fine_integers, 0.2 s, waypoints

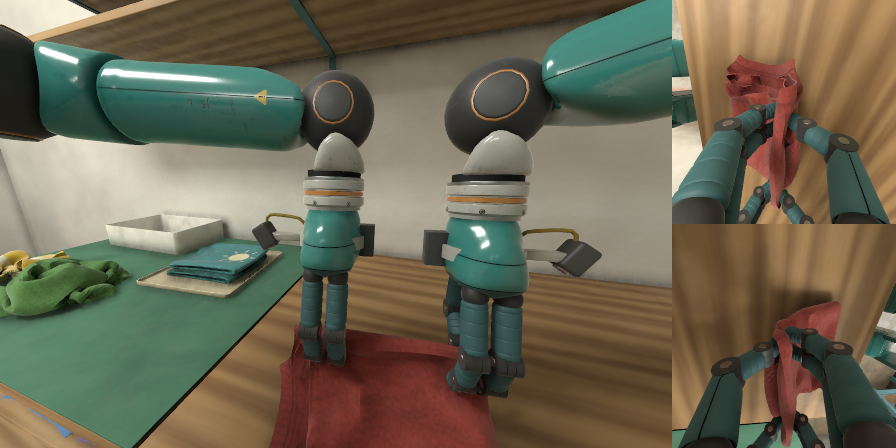R 403 -39 97, -11 -2 -99, -99 -12 11, 0, tips 0 -8 144, 12 9 147, -12 9 147. L 391 96 99, -11 -1 -99, 99 13 -11, 3, tips 0 11 145, 12 -9 147, -12 -9 147. Base. Head 18 14. Camera 197 28 285, 92 29 -24, 30 -95 0
40285,-3860,9725,22873,-20253,-1081,0,0,-787,14392,1152,852,14749,-1151,913,14697,39147,9602,9945,-20221,-22958,1236,264,0,1051,14481,1152,-918,14735,-1151,-928,14734,0,0,0,3054,2475

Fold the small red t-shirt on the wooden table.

39947,-3718,11920,23211,-20741,-445,0,0,1586,12972,1152,-1479,13542,-1151,-1171,13545,38750,9714,12128,-20682,-23244,380,0,0,-1504,13016,1151,1399,13508,-1152,1455,13475,16,2,0,3055,2475
